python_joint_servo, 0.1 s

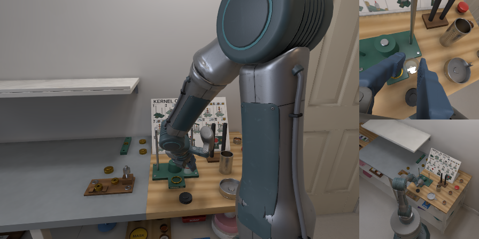R joints -27 2 139 -62 35 -69, 442 66 84, 50 -32 -80, -54 -84 0, 33. Torso joints 71. Base. Camera -180 167 515, 93 -8 -35, -9 -100 -1
arm.servo_j([-0.470, 0.040, 2.422, -1.086, 0.618, -1.199])
arm.gripper.move(0.033)
torso.move(0.071)
base.move(0.000, 0.000, 0.000)

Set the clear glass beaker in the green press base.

arm.servo_j([-0.557, 0.093, 2.389, -1.097, 0.628, -1.150])
arm.gripper.move(0.030)
